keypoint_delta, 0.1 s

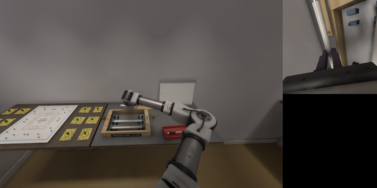R -80 478 582, -3 78 62, 3 63 -78, 15. Base. Camera 592, 0 54 84, 100 0 0

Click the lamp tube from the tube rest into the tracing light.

R469507468502507492501490515 B500500500
